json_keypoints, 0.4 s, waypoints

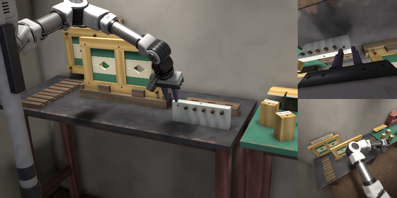R 679 -358 110, 44 0 -90, -1 100 -1, 26. Base. Camera -528 -890 630, 82 43 -37, 45 -89 -4
{"arm": {"points": [626.0, -358.0, 217.4, 679.0, -381.5, 109.8, 678.8, -335.1, 109.5]}, "base": [0.0, 0.0, 0.000]}

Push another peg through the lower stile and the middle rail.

{"arm": {"points": [602.6, -406.0, 208.6, 657.0, -429.6, 101.7, 656.8, -383.3, 101.4]}, "base": [0.1, 0.0, 0.000]}
